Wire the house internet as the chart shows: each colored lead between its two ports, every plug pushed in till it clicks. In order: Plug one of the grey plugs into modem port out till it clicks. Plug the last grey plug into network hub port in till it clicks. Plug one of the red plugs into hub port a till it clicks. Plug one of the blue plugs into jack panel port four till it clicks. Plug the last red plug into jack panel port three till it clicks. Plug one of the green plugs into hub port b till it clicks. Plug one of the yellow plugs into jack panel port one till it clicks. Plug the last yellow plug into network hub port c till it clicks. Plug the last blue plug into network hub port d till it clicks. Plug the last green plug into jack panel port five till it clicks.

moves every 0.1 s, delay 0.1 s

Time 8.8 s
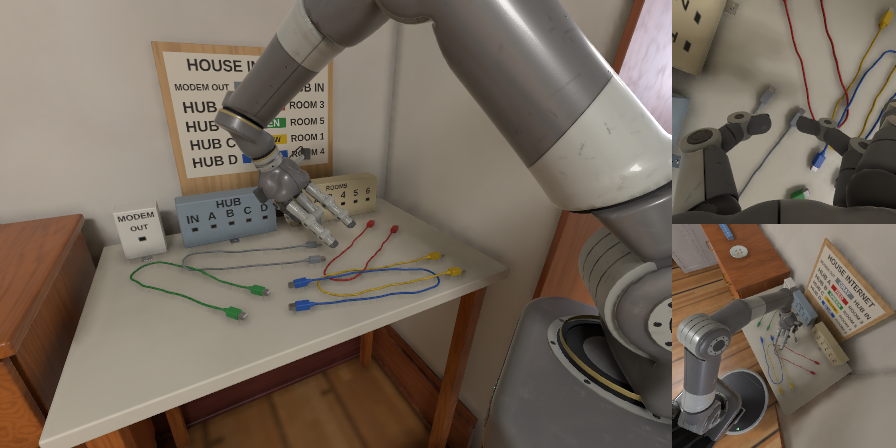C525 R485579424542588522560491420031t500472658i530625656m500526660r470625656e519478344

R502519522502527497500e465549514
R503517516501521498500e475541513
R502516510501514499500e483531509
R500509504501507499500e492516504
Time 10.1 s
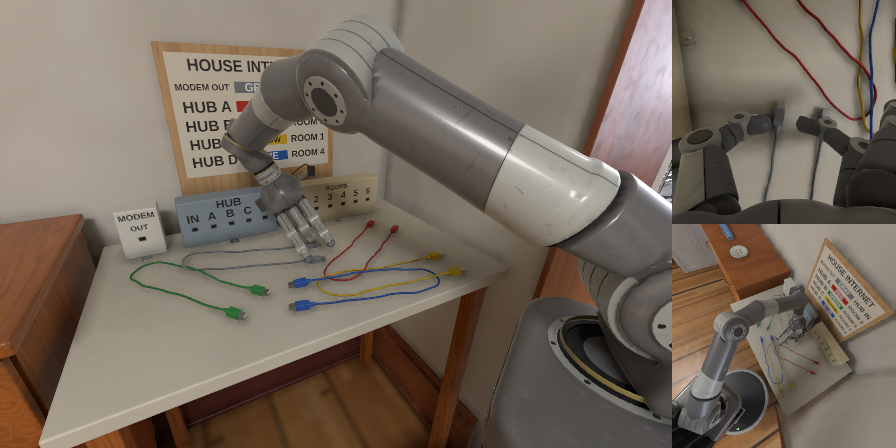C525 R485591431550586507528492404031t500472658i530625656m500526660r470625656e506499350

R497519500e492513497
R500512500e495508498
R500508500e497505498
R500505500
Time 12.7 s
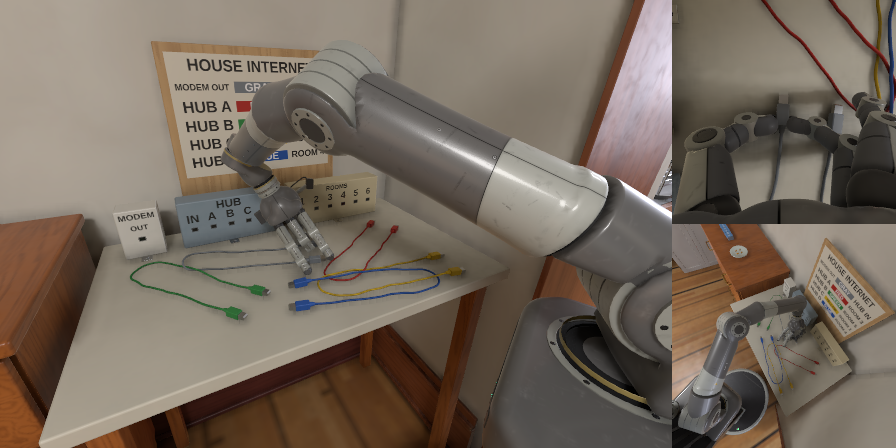C525 R484597431550586507529491405010t500480656i530595676m500513660r470615664e501505347

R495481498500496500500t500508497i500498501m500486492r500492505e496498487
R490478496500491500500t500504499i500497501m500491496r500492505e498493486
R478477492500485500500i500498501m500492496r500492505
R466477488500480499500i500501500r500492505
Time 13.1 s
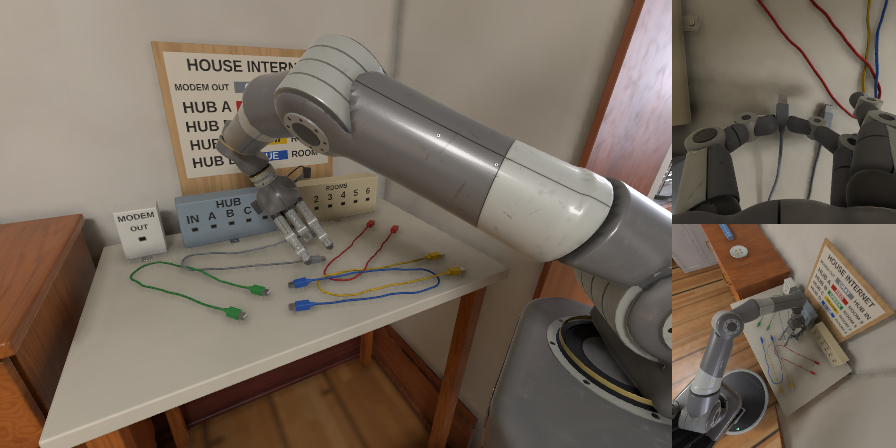C525 R482590430549587510536491407010t500480657i530593677m500513660r470607669e500504343

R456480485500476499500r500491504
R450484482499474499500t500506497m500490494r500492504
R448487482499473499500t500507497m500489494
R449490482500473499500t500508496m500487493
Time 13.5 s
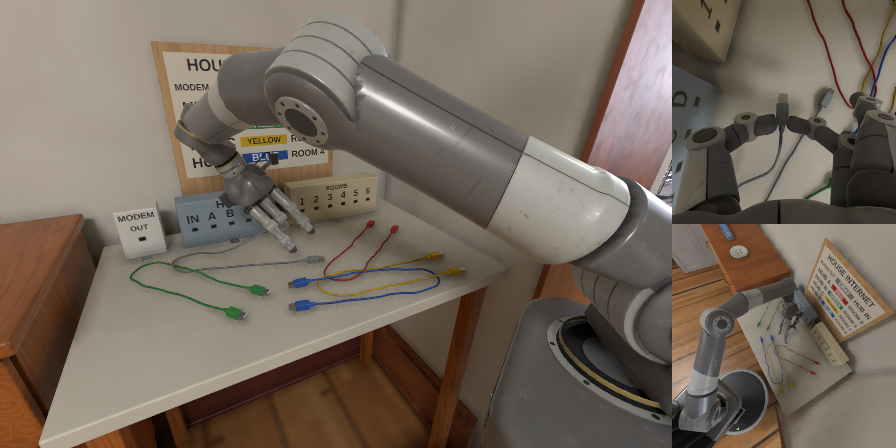C525 R461580423542586528569489429011t500480657i530594677m500513660r470596675e499501333

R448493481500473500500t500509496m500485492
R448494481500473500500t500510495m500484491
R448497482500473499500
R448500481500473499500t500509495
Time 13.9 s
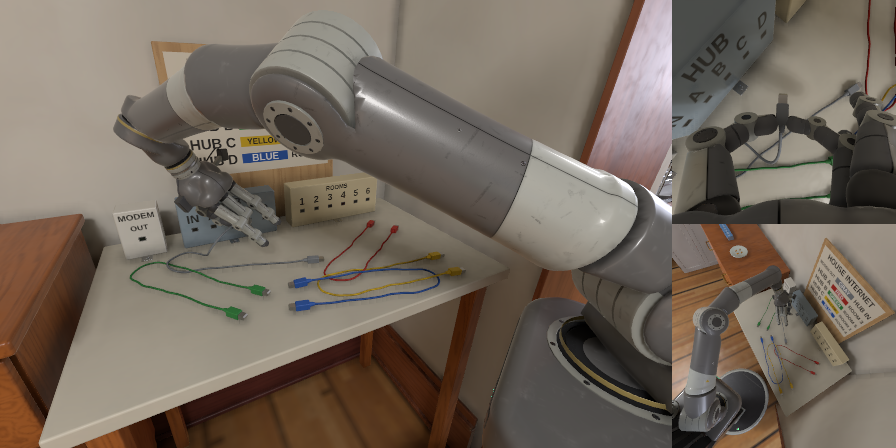C525 R437577415529586543592488463010t500480657i530594677m500513660r470594676e497503328

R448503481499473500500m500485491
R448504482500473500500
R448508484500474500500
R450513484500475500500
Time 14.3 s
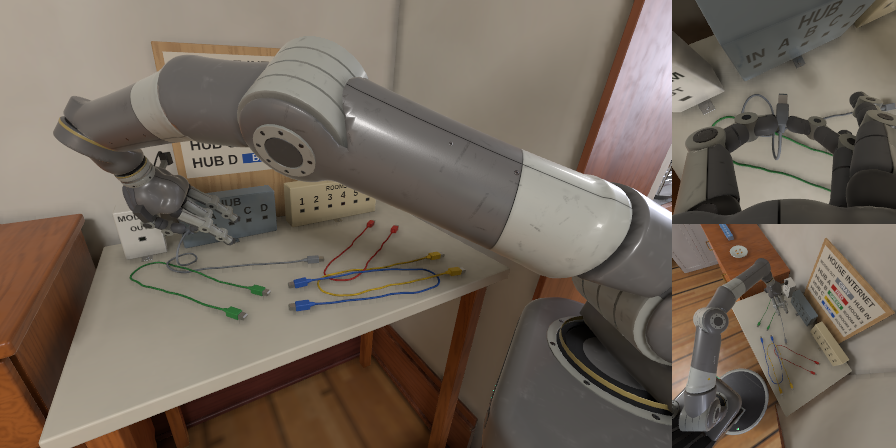C525 R414578406511586551599486504010t500480657i530594677m500513660r470594676e494510327

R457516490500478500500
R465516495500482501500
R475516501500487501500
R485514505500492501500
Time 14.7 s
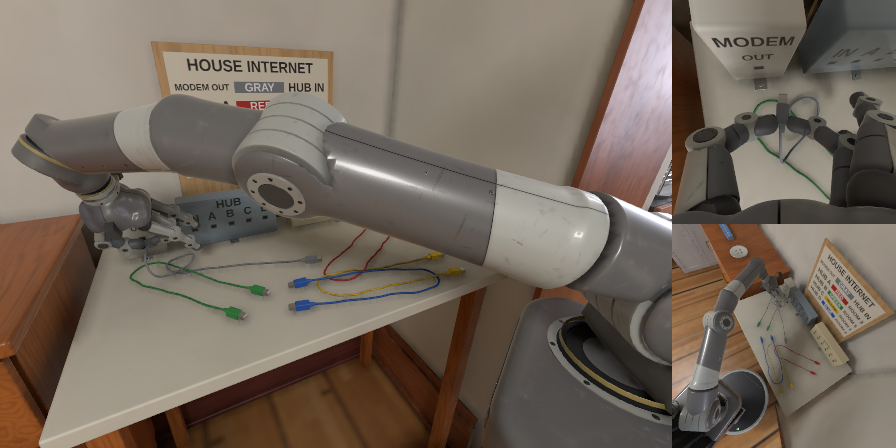C525 R396585401496585552593484533010t500480657i530594677m500513660r470594676e491521331

R493508505500496501500
Rt500507496m500487493
Rt500504498i500499500m500492496r500499500
Rt500503498m500494497
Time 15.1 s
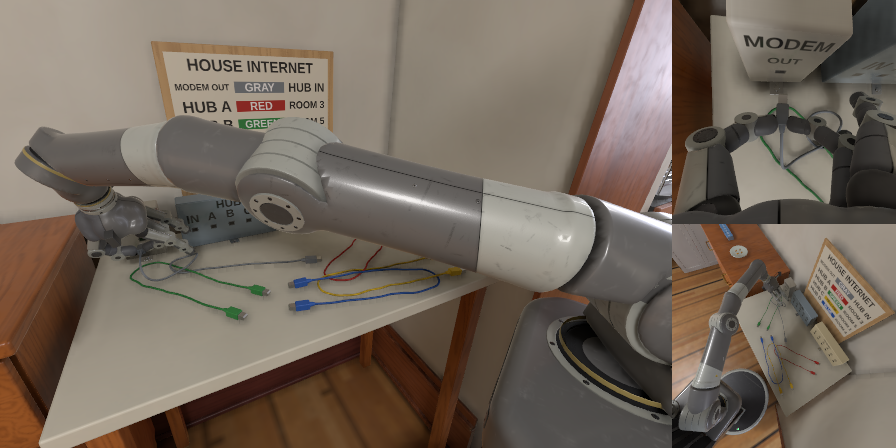C525 R393587403492585552591485539010t500480657i530594677m500513660r470594676e491523333

Ri500508496r500508496
R500500500i500517491r500517491
Ri500517490r500517490
Ri500517489r500517489
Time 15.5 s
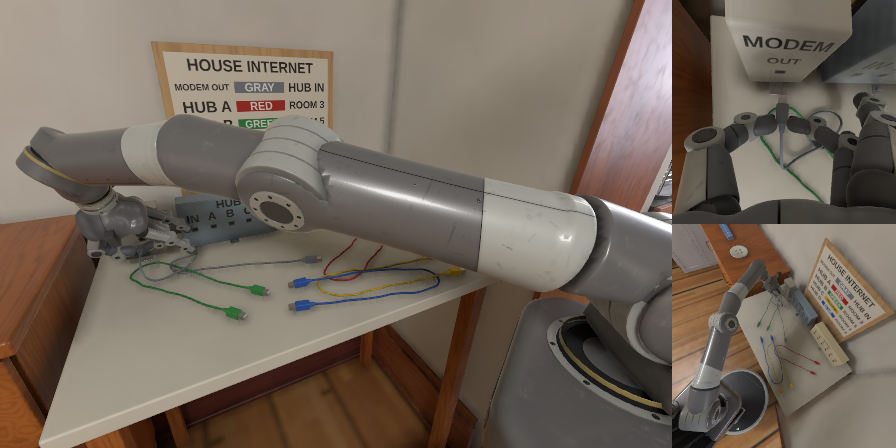C525 R393587403492585551591485538011t500479657i530605671m500514660r470605671e491523333

Ri500516488r500515489
Ri500512490
Ri500509493r500508494
Rr500505496
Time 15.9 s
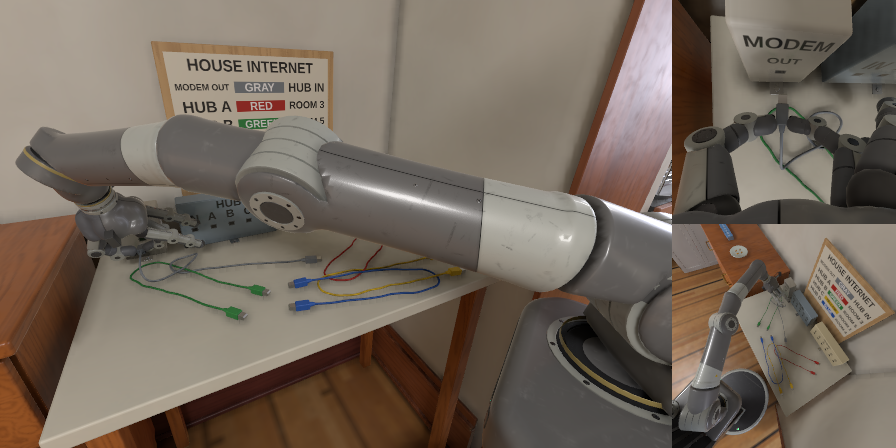C525 R393587403492585552591485538011t500479657i530622658m500514660r470622659e491523333

hold
hold
R498500505498499503500
R495500509496498506500
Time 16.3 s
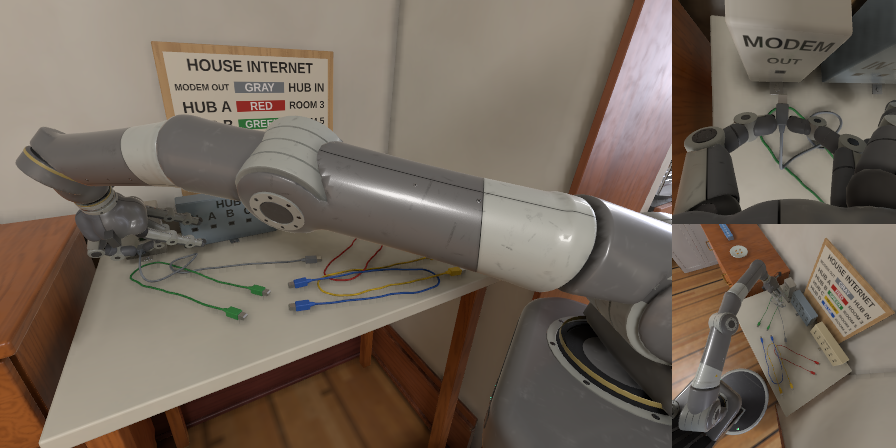C525 R393588403492585552591485538011t500479657i530626655m500514660r470623659e491523333

R494499512496498507500
R494499511496498506500
R495499509
R496499507
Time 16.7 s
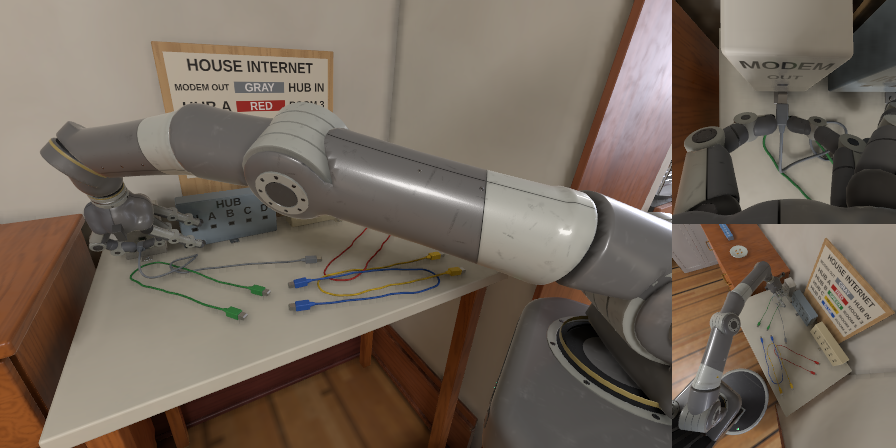C525 R390587408483587546591496542011t500479657i530626655m500514660r470622659e492521338

R496500506500500501500
R497500507
R497500507
R497501506
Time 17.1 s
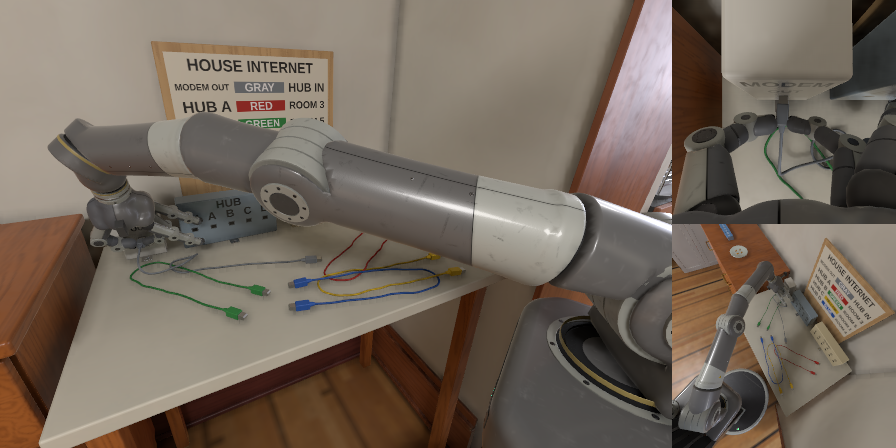C525 R388587410482587545591497542011t500480657i530626655m500514660r470622659e492528342

R498501505
hold
R501501503
hold
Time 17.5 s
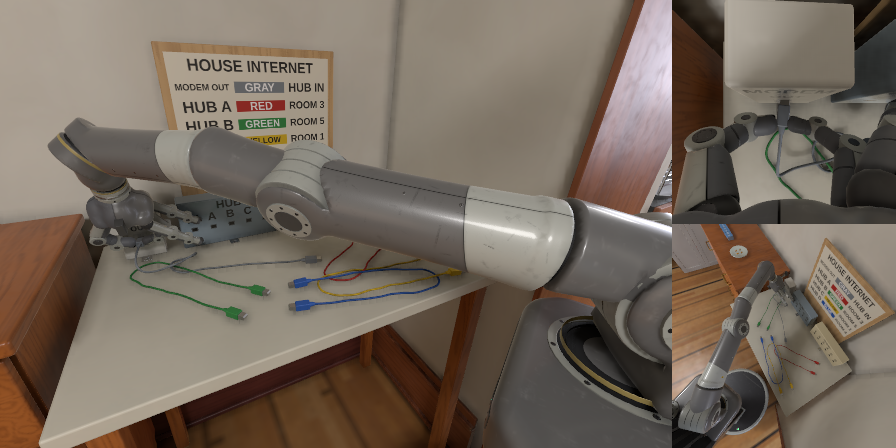C525 R388587411482587545591497542011t500480656i530626655m500514660r470622659e492532344

hold
hold
Rt500502500m500496499r500503497
R502501502t500500501m500499500r500501500
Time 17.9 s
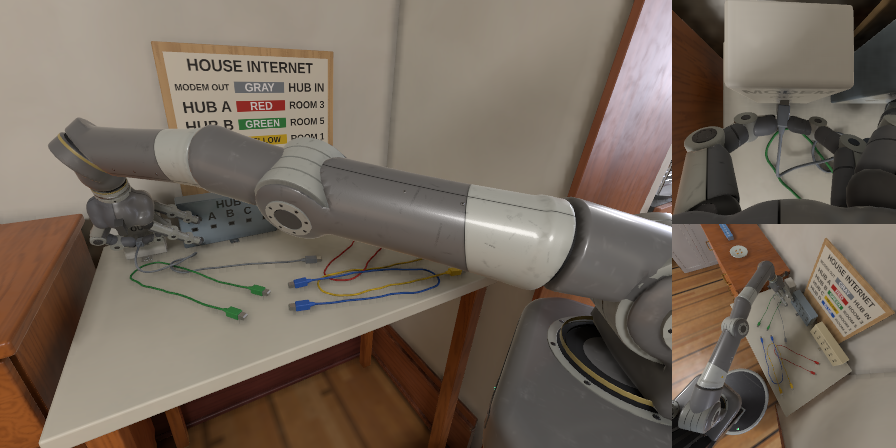C525 R387587411482587545591497542011t500480656i530626655m500514660r470622660e492531344

Rt500498500m500501500
R501501501t500497500m500503500
R502501498t500496500m500504500r500499501
R505501493500501500500r500501500
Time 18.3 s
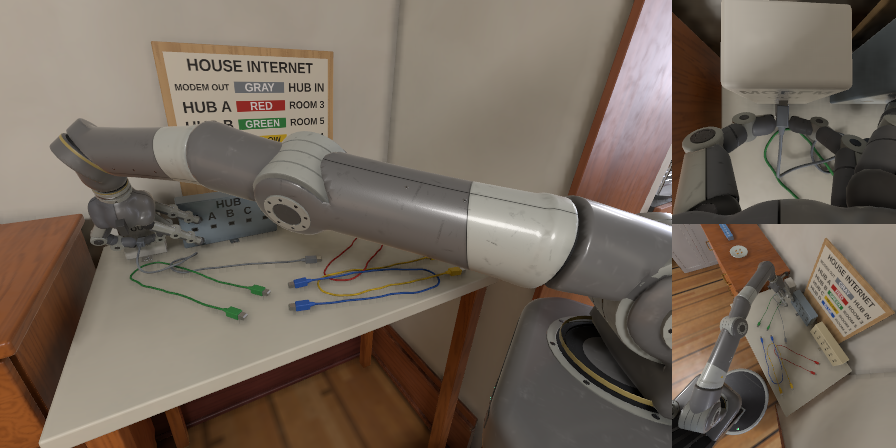C525 R388588411482587546591497542016t500477657i530626655m500516660r470622659e492529343

R506501489501501500500
R506502490501501500500m500503500
R504502494t500501501i500499501r500501499
Rr500503497
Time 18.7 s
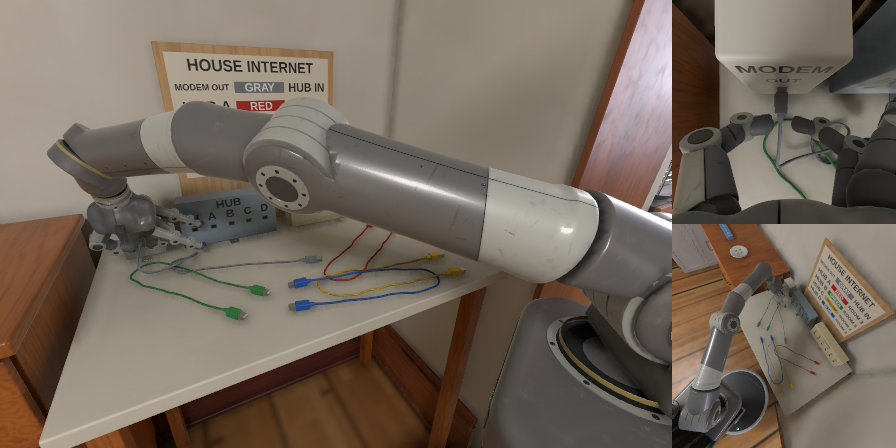C525 R390588407482587546591497540022t500475657i530626656m500520660r470621660e492519336

Rm500501500
Ri500499501m500501500r500504496
Rt500504500m500496500r500504496
Rt500505500m500495500
Rm500495500
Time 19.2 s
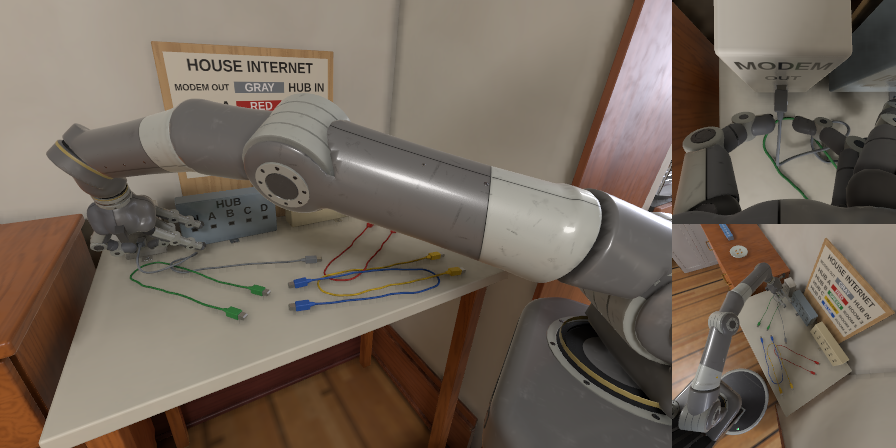C525 R390588407483587547591497540018t500478658i530625657m500519660r470621660e492518335

Rt500504500m500495500r500504496
Rm500495500
Rt500503500m500495500
Rt500504500m500495500
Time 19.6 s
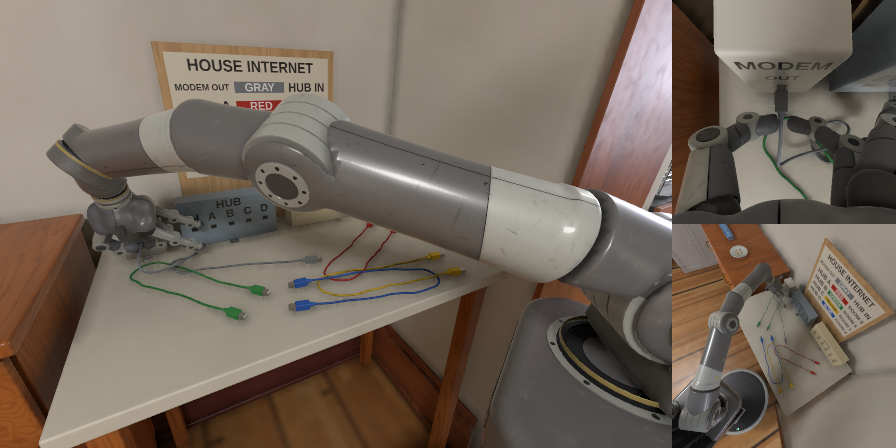C525 R390588407483587547591497540007t500482658i530625657m500513660r470620661e492518335

Rt500504500m500495500
Rt500504500m500495500
Rt500499500m500498500
Rt500505497i500498502m500491495r500503497
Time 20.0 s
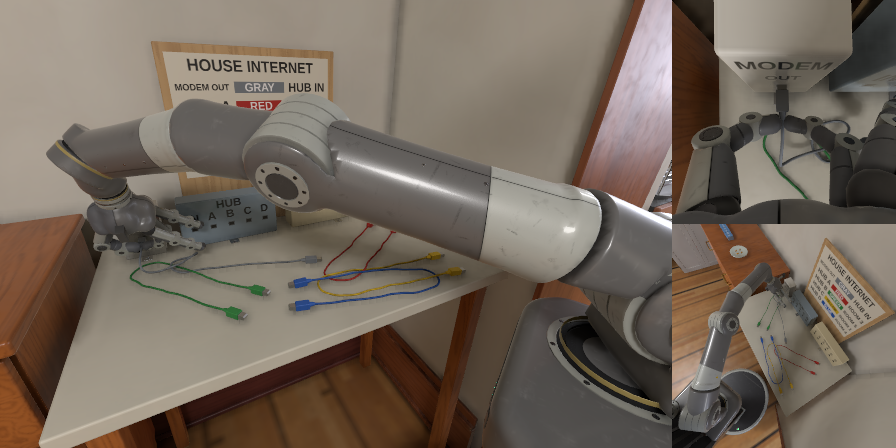C525 R390588407483587546591497541002t500485659i530625657m500510661r470620661e492518335

Rt500510494i500494505m500484490r500499501
Rt500512493i500491508m500482488r500495504
Ri500492506r500493505
Rt500510494i500492506m500484490r500493505
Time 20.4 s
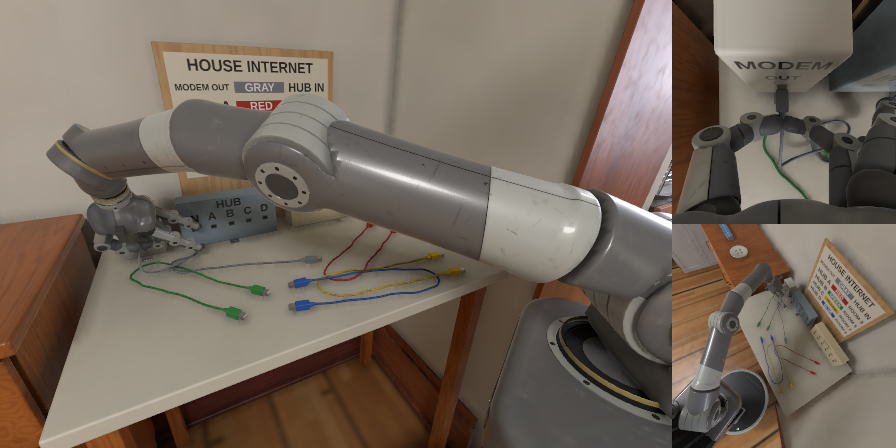C525 R390588407483587546591497541000t500486657i530617664m500507660r470615666e492518335

Rt500507496i500492506m500488493r500493505
Rt500505498i500492505m500492496r500494504
R499500503t500503499i500497502m500495498r500498501
R497500506i500502498m500495497r500503498
